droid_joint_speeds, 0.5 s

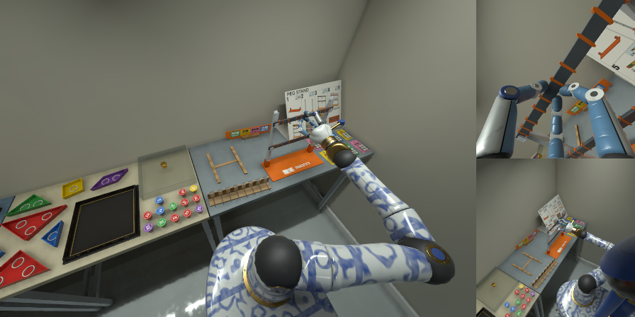R joints 118 89 88 109 39 12 51, 500 -397 291, 100 1 9, 9 0 -100, 18, tips 0 -22 146, 10 9 143, -12 10 143. Torso joints 535. Base. Head -22 48. Camera 13 121 738, 62 -25 -74, -38 -93 0

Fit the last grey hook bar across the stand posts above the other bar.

[0.00, 0.00, 0.00, 0.00, 0.00, 0.00, 0.00, 0.82, 0.000, -0.024, 0.005, 0.008, 0.012, 0.004, -0.006, 0.009, 0.002, 0.000, 0.000, 0.000, 0.000, 0.00, 0.00]
